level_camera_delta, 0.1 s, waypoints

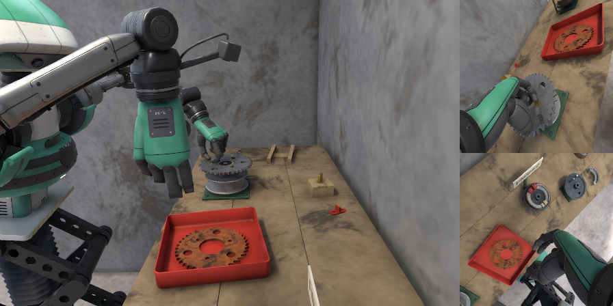R -92 190 484, -6 76 64, 6 65 -76, 39, tips 16 19 124, 24 74 125, 6 73 125, -10 40 66, -22 39 60. L -77 336 917, 0 100 0, -72 0 70, 2, tips 18 -34 106, 20 -57 109, 7 -44 63, -10 -41 57, -22 -41 51. Base. Camera 1249, -2 32 95, 100 7 0

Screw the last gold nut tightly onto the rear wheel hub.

R500500501500498500499t500500500i500500500m500500500r500500499l501500500 L499502500499563501498t501494496i500509495m500500500r500500500l501501500 B500500500
